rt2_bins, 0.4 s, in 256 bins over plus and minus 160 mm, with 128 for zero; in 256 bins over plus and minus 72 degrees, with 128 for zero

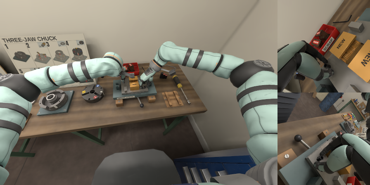R 488 -81 91, 0 0 -100, -30 95 0, 9, tips 13 24 104, 13 55 105, 6 36 61. L 552 38 90, -1 0 -100, -99 13 1, 9, tips 13 -24 104, 13 -55 105, 5 -36 62. Base. Camera 156 -9 490, 59 -7 -80, -9 -100 1

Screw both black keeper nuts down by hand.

0 128 128 128 128 128 190 227 128 128 128 128 128 128 127 128 129 129 128 128 128 128 190 228 128 128 128 128 128 128 128 128 128 128 128 128
